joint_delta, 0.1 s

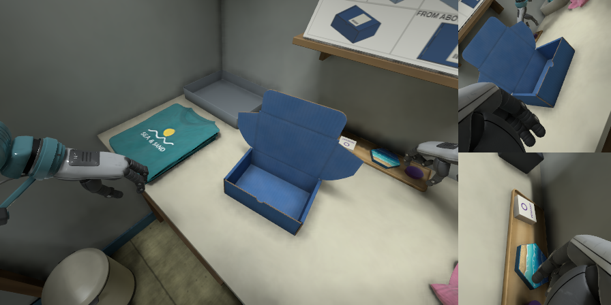R joints 73 83 -80 87 80 -38 -8, 507 -552 874, 1 -21 -98, 98 21 -4, 39, tips 15 10 125, 15 84 126, 6 44 74. L joints 28 62 -12 135 86 -73 -20, 385 214 969, 13 -6 -99, -36 93 -10, 27, tips 15 -26 124, 21 -68 126, 4 -68 125. Torso joints 273. Base. Head 0 47. Camera 161 0 1327, 68 0 -73, 0 -100 0

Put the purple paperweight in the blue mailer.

R500450504422411499605501t500500500i500500500m500500500 L500500500500500500500501t500501500i500500500m500500500 B500500500
